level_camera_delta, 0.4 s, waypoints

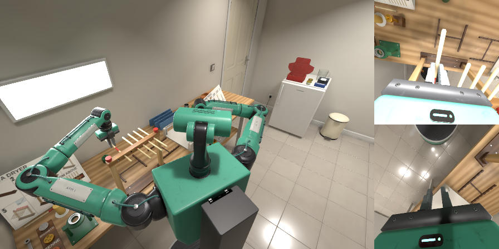R 67 734 917, 0 100 0, -99 0 -16, 22. L -453 678 742, -1 100 1, 66 0 75, 9. Base. Camera 1865, -1 59 81, 100 2 0

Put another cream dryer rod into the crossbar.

R500500500 L539501466499500500499 B500500500
